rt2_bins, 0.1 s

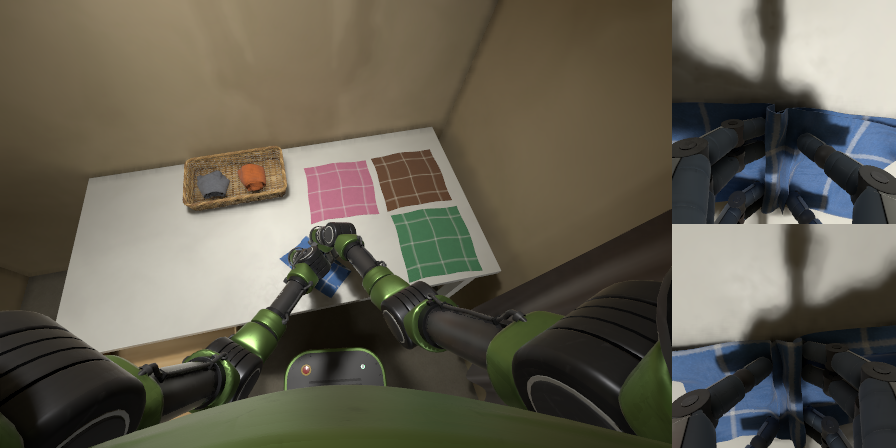R 500 24 815, -8 3 -100, -67 -74 4, 25, tips 0 -19 142, 12 24 145, -12 22 145. L 442 78 816, 4 -8 -100, 67 74 -3, 26, tips 0 20 143, 12 -23 145, -12 -22 145. Base. Head -3 62. Camera 97 -3 1814, 47 -2 -88, -5 -100 0

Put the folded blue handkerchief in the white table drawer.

0 128 128 128 128 128 128 177 128 127 128 128 128 128 128 128 128 128 128 128 128 128 128 175 128 128 128 128 128 128 128 128 128 128 128 128 128 128
